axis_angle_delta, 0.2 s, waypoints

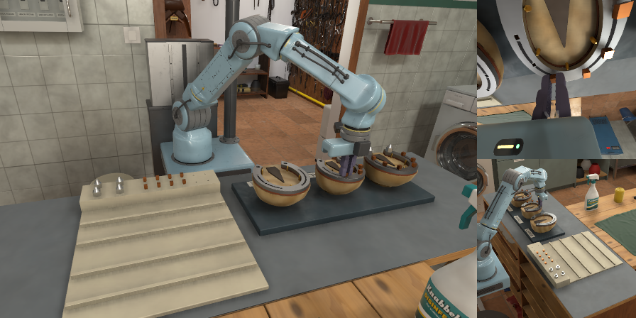R 573 307 116, 1 0 -100, -1 100 0, 8. Base. Camera 1159 -196 486, -85 30 -44, 31 95 3

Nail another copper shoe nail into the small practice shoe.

rotation: 0.76 -0.60 0.26 0.1; gripper: 2.3
base: 0.0 0.0 0.0
